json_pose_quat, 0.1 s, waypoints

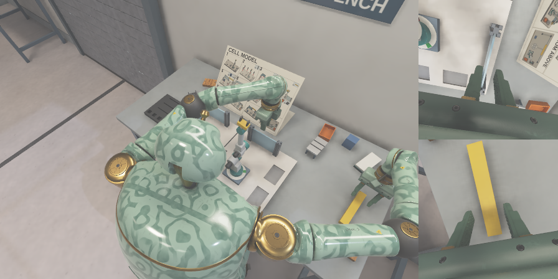R 451 -530 25, -32 12 -94, 34 94 1, 50. L 549 -97 155, 0 0 -100, 96 -26 0, 20. Base. Camera -62 -183 909, 49 29 -82, 43 -90 -7
{"right": {"position": [0.451, -0.530, 0.025], "rotation": [0.172, -0.170, -0.970, -0.034], "gripper": 0.050}, "left": {"position": [0.549, -0.097, 0.155], "rotation": [0.002, -0.795, -0.607, 0.001], "gripper": 0.020}, "base": [0.000, 0.000, 0.000]}

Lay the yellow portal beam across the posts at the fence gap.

{"right": {"position": [0.439, -0.525, 0.000], "rotation": [0.171, -0.166, -0.971, -0.034]}, "left": {"position": [0.550, -0.097, 0.154], "rotation": [0.005, -0.795, -0.607, -0.005]}, "base": [0.000, 0.000, -0.001]}
